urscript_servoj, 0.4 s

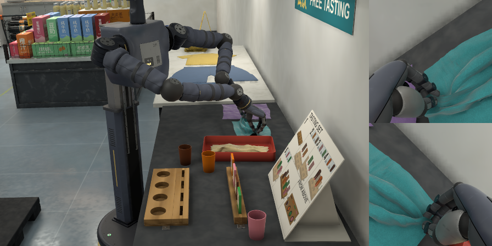R joints 64 -11 -90 57 52 -45 27, 528 233 45, -2 2 -100, 63 78 0, 0, tips 15 42 123, 20 57 125, 3 55 125, -12 51 121, -28 53 109. L joints 46 75 -87 129 17 -80 117, 388 359 46, 3 -2 -100, -71 -70 -1, 0, tips 13 -45 124, 23 -56 127, 4 -61 123, -12 -50 119, -27 -65 109. Torso joints 739. Base. Camera 1495 -1416 785, -61 72 -35, 77 63 -4
servoj([1.1200, -0.1931, -1.5779, 0.9946, 0.9027, -0.7920, 0.4683]) # right
rq_move(255) # right
set_thumb([0.015, 0.042, 0.123]) # right
set_index([0.020, 0.057, 0.125]) # right
set_middle([0.003, 0.055, 0.125]) # right
set_ring([-0.012, 0.051, 0.121]) # right
set_little([-0.028, 0.053, 0.109]) # right
servoj([0.7988, 1.3125, -1.5162, 2.2538, 0.3011, -1.3931, 2.0365]) # left
rq_move(255) # left
set_thumb([0.013, -0.045, 0.124]) # left
set_index([0.023, -0.056, 0.127]) # left
set_middle([0.004, -0.061, 0.123]) # left
set_ring([-0.012, -0.050, 0.119]) # left
set_little([-0.027, -0.065, 0.109]) # left
set_torso([0.739])
set_base([0.000, 0.000, 0.0000])

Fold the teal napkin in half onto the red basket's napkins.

servoj([1.1454, -0.1734, -1.5617, 1.0626, 0.8861, -0.8432, 0.5188]) # right
rq_move(254) # right
set_thumb([0.017, 0.054, 0.118]) # right
set_index([0.020, 0.049, 0.122]) # right
set_middle([0.004, 0.050, 0.123]) # right
servoj([0.8270, 1.3520, -1.4910, 2.2886, 0.3451, -1.3805, 1.9780]) # left
set_thumb([0.017, -0.061, 0.117]) # left
set_index([0.020, -0.042, 0.121]) # left
set_middle([0.004, -0.056, 0.121]) # left
set_base([0.000, 0.000, 0.0004])
